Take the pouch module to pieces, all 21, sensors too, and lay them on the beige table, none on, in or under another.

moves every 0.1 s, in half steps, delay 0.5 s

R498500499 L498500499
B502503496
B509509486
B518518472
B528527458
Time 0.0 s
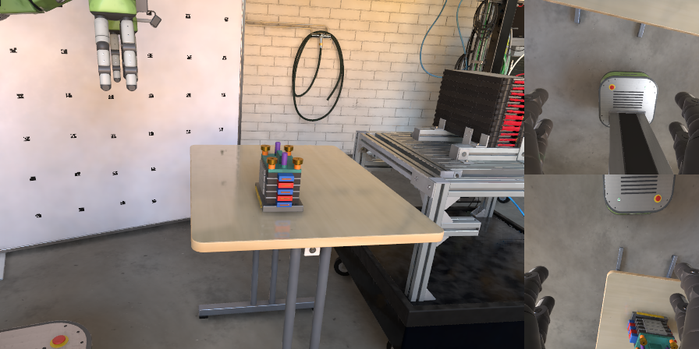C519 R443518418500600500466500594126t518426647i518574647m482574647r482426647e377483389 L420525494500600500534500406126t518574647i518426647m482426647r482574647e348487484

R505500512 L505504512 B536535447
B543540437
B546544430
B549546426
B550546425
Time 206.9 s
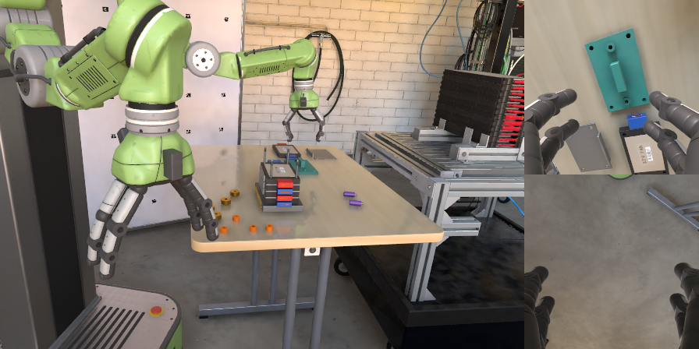C519 R472564363500600500574500567126t518426647i518574647m482574647r482426647e417519415 L540572556510600499402510518081t518549647i518453647m482453647r482547647e460516541

L454480365500540506500t500505498
L455494363500536506500e490498455
L456502366500532506500t500501499e496502455
L461506381500524506500
L468504405500518503500
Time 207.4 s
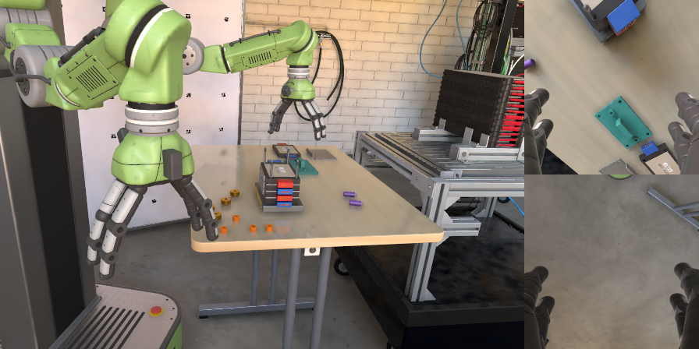C519 R472564363500600500574500567126t518426647i518574647m482574647r482426647e417519415 L530561523504600499416504554126t518576645i518425646m482425645r482575646e452514529

L481502445
L491500479
hold
hold
L497522503499502502500
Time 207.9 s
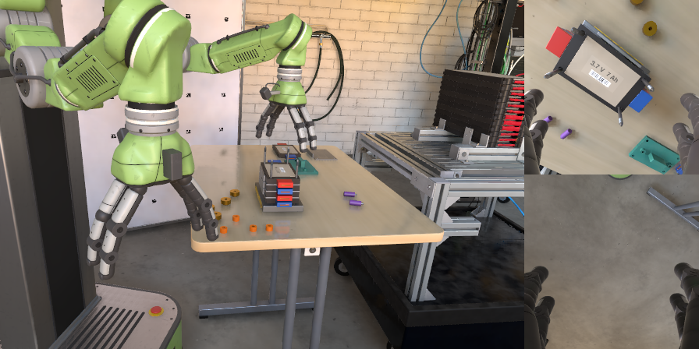C519 R472564363500600500574500567126t518426647i518574647m482574647r482426647e417519415 L519561490500600501433500575126t518579644i518422644m482422644r482578645e449513518

L497548503
L499570502
L499574502
L499560502
L499538502
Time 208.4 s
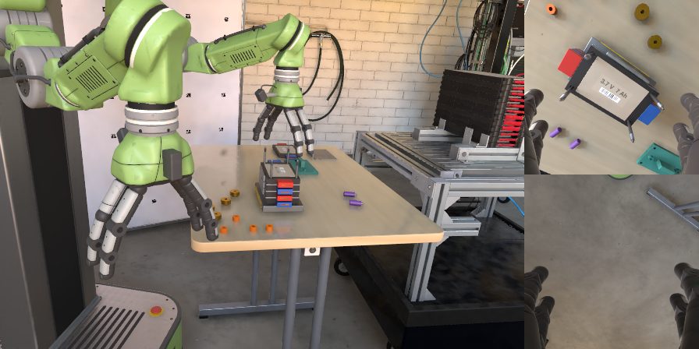C519 R472564363500600500574500567126t518426647i518574647m482574647r482426647e417519415 L518561485500600500435500576126t518579644i518422644m482422644r482578645e448513515

L499516502
hold
hold
Lt500495503i500502502m500503502r500497502
Lt500490502i500508502m500509502r500491502
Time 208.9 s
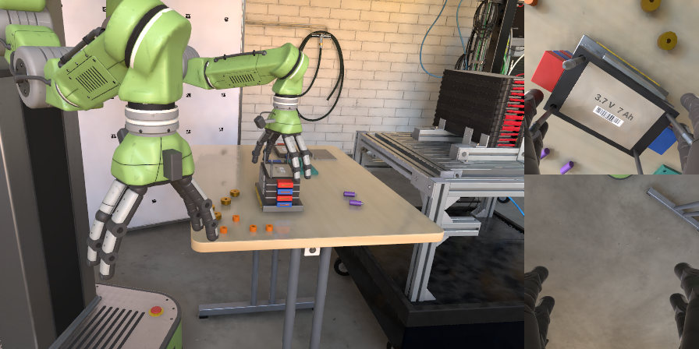C519 R472564363500600500574500567126t518426647i518574647m482574647r482426647e417519415 L518577485499600500436499577126t518579644i518422644m482422644r482578645e448519516

Lt500488502i500512502m500512502r500488502
Lt500497502i500507503m500507503r500492503
Lt500493504i500517506m500514505r500482506
Lt500486504i500530507m500526505r500469507
Lt500482503i500534506m500529504r500465507
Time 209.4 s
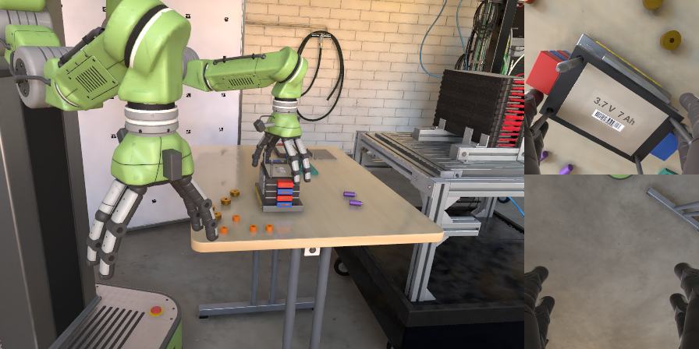C519 R472564363500600500574500567126t518426647i518574647m482574647r482426647e417519415 L518579485499600500436500577126t518576645i518422645m482423645r482577645e447520516

Lt500486502i500534506
Li500535506m500515502r500465506
hold
hold
Lt500505500
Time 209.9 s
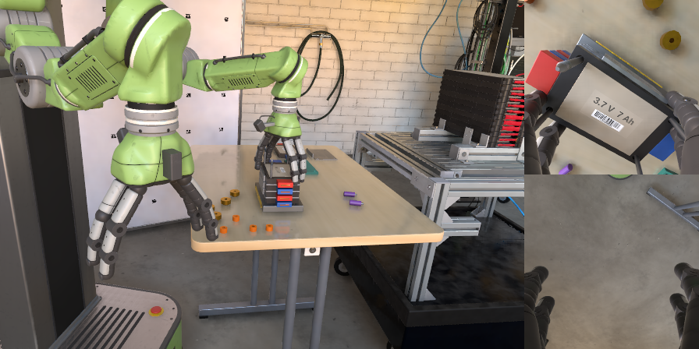C519 R472564363500600500574500567126t518426647i518574647m482574647r482426647e417519415 L518578485500600500436500576120t518563650i518428647m482444651r482573646e447520516

Lt500508498i500521505r500479505
Lt500510497i500520505
Lt500512495m500512501r500477506
L496500502t500507497i500518504r500475506
Lt500503499
Lt500501500i500512503r500484505
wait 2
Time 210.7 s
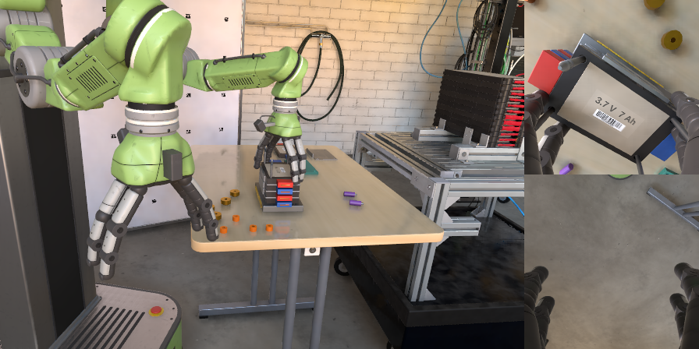C519 R472564363500600500574500567126t518426647i518574647m482574647r482426647e417519415 L518578485500600500436500576126t519572647i518429647m482447652r482574646e447520516

hold
L496494502
L496484502
L496462502
L496436502
L496416502
L496412502
L499438502
L499474502
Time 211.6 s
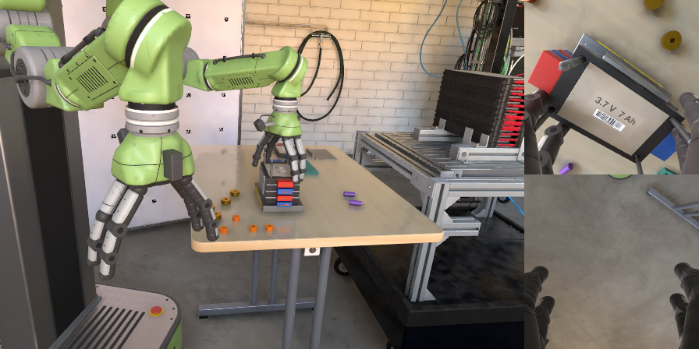C519 R472564363500600500574500567126t518426647i518574647m482574647r482426647e417519415 L518578485500600500435500576126t519578645i518429647m482447652r482575646e447520516

L499494502
hold
hold
L511494540
L523492582
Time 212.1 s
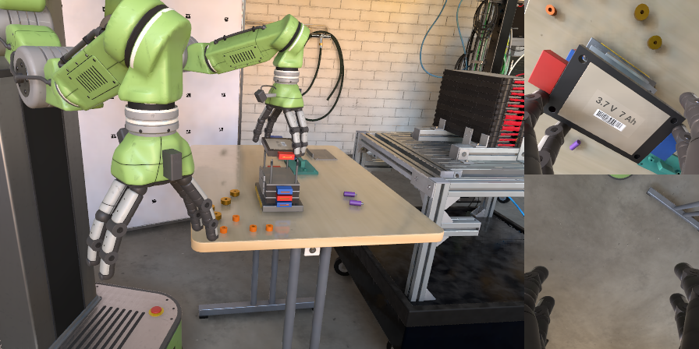C519 R471564363500600500574500567126t518426647i518574647m482574647r482426647e417519415 L518560485500600500436500576126t519578645i518430647m482448652r482575646e448512516

Re501498498 L529494618e509512536
L528498635
L521500643
L511498645501498498500
L497506644
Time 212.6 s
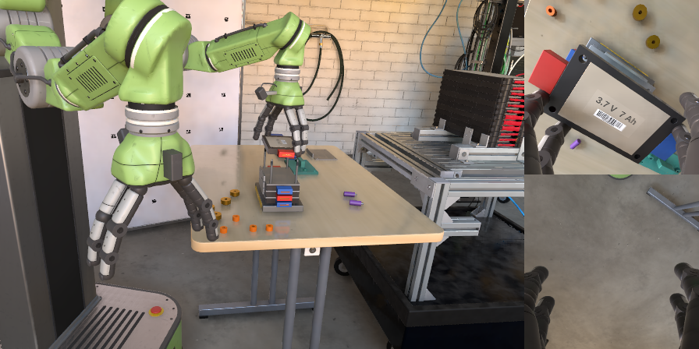C519 R472564363500600500574500567126t518426647i518574647m482574647r482426647e417519415 L518560488499600500436500577126t519578645i518430647m482448652r482575646e448512516

L488514642
L479532637
L473548632502498501500
L464562627
L457564623503498500500
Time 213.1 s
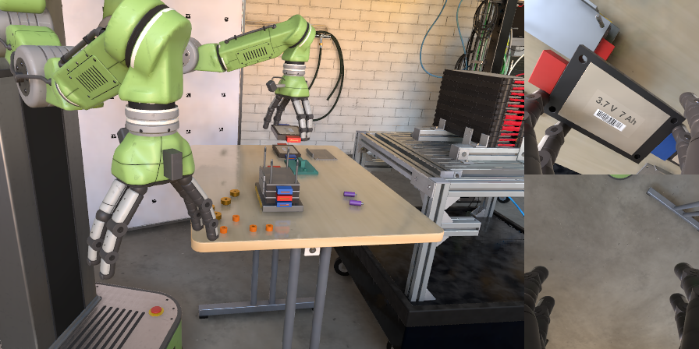C519 R472564363500600500574500567126t518426647i518574647m482574647r482426647e417519415 L525560521500600499436500577126t519578645i518430647m482448652r482575646e450514527

L449566619
L445564616
L440568609501498498500
L441570599
L456564568
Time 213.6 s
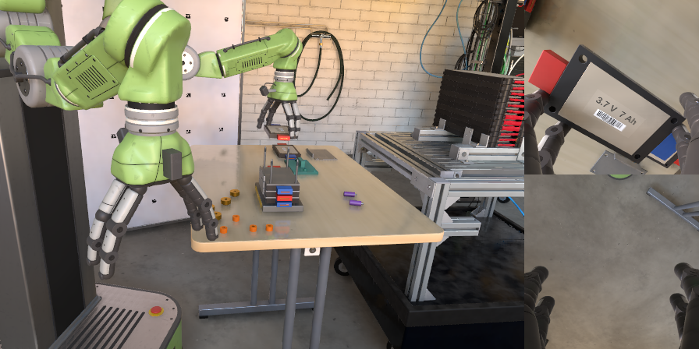C519 R472564363500600500574500567126t518426647i518574647m482574647r482426647e417519415 L519569555499600499435500576126t519578645i518430647m482448652r482575646e446520537

L476552535
L491534511
L496520502
hold
Lt500503499m500506501
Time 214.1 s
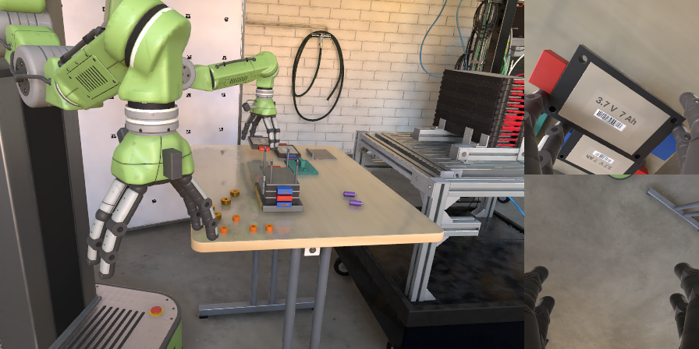C519 R472564363500600500574500567126t518426647i518574647m482574647r482426647e417519415 L505587584499600498434501575126t519578645i518430647m482448652r482575646e440528544

hold
hold
L498506499t500499500i500506502m500503500r500492503
L498506499503498503500t500498501i500501500m500501500r500501500
Lt500499500i500499500m500499500r500501499
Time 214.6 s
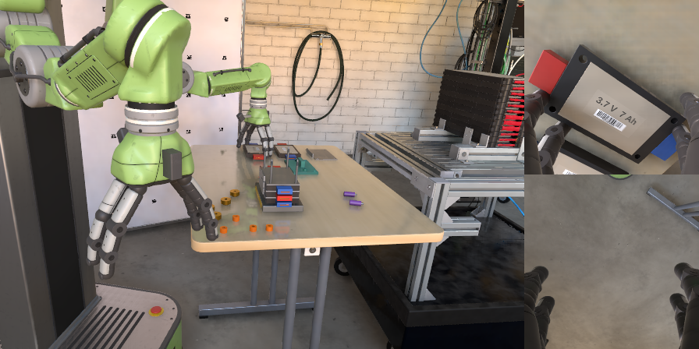C519 R471564363500600500574500567126t518426647i518574647m482574647r482426647e417519415 L502594589501600499434501575126t519578645i518430647m482448652r482576645e439530545

L500502497t500501499i500498500m500499501r500501499
L500482497500500503500t500503498i500498500m500498501r500501499
L498464499t500504498i500497500m500497501r500502499
L498466499t500503498i500493497m500484496r500505497
Lt500500499i500494496m500480493r500504498
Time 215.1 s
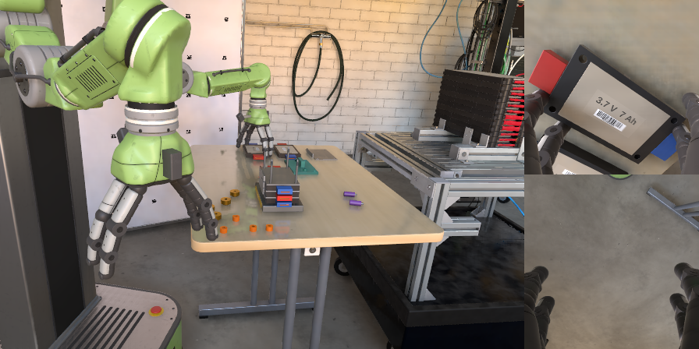C519 R471564363500600500574500567126t518426647i518574647m482574647r482426647e417519415 L502595589501600499434501575126t519580645i518429647m482447652r482576645e439531545

Lt500498500i500495497m500481492r500501499
Li500497498m500487494
Lm500492496r500499501
hold
Lm500497499
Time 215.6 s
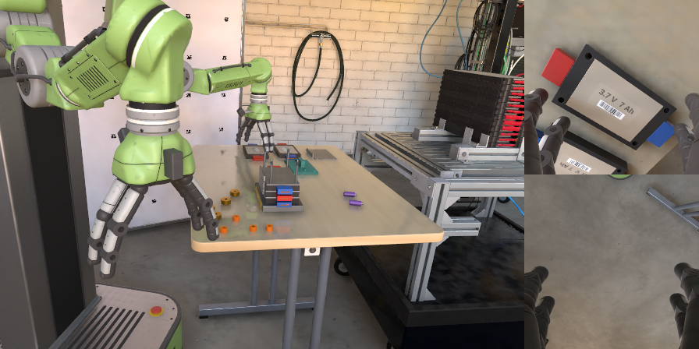C519 R472564363500600500574500567126t518426647i518574647m482574647r482426647e417519415 L502590589500600500434500575126t519583642i518425646m482442652r482579643e439529545

L503484490500498500500t500490504i500506503m500505503r500496502
Re500498500 L516460472498492499500t500486504i500512503m500511503r500490503e505496494
L532444440498484499500t500489503i500512503m500513503r500487503e509490486
L545446409498478499500t500495501i500509501m500510501
L550450388497472497500i500510500m500511500r500490501
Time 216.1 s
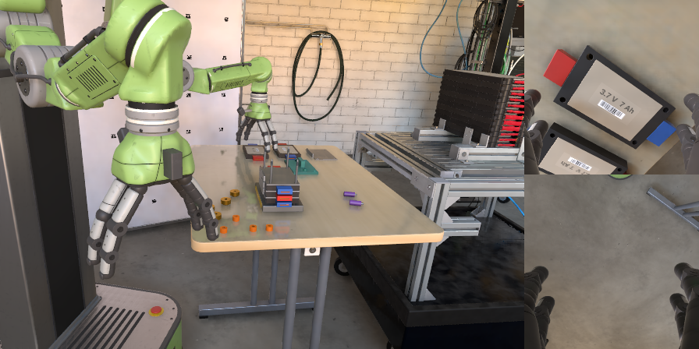C519 R472564363500600500574500567126t518426647i518574647m482574647r482426647e417519415 L502590588500600500434500575126t519581642i518420643m482421644r482581643e439529545

L546456380495468496500t500499500i500513500m500512500r500488500
L539456376495464496500t500496500i500513500m500512500r500487500
L530456374495462496500t500491500i500513500m500512500r500488500
L521456372495460496500t500489500i500513500m500512500r500487500
L511456371495460496500t500490500i500513500m500512500r500487500
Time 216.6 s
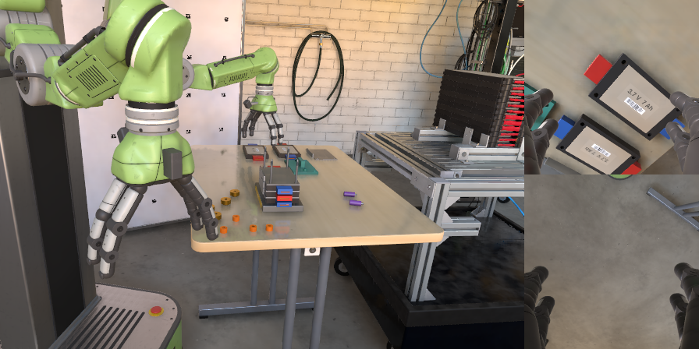C519 R472564363500600500574500567126t518426647i518574647m482574647r482426647e417518415 L508580578501600500427501568120t519568646i518432646m482433647r482569646e440527542

L503458369495460496500t500491500i500513500m500512500r500487500
L493462369495460496500t500491500i500512500m500512500r500487500e489482470
L484468367497462495500t500490500i500512500m500512500r500488500e486490470
L476478367497464495500t500490500i500512500m500512500r500488500
L466490367498466496500t500490500i500512500m500512500r500488500
